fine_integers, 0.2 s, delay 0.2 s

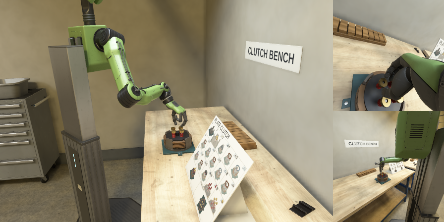R 300 -411 134, 0 2 -100, 24 -97 -2, 27, tips 14 26 124, 23 68 125, 7 67 125, -10 40 66. Base. Camera -659 -1279 646, 67 67 -32, 70 -71 -5
30048,-41073,13406,-30968,-3739,-35,2677,1441,2579,12424,2342,6761,12549,652,6750,12540,-979,4024,6566,0,0,0

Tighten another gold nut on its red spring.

30693,-41570,13380,-30897,-5419,-123,2702,1458,2592,12424,2344,6754,12550,667,6786,12545,-984,4102,6546,-18,0,-2
